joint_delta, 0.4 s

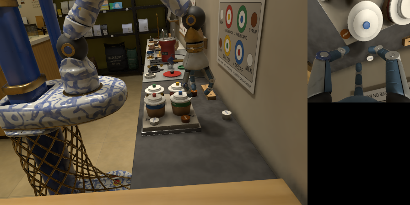R joints -1 31 -16 107 15 43 -59, 510 -86 144, 4 2 -100, 81 58 5, 53, tips 0 -35 147, 30 17 146, -30 17 147. Torso joints 528. Base. Camera 369 -808 453, -3 90 -43, 100 -1 -9

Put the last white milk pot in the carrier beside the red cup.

R471601481396547498656499t500501500i500500500m500500500 B500500500
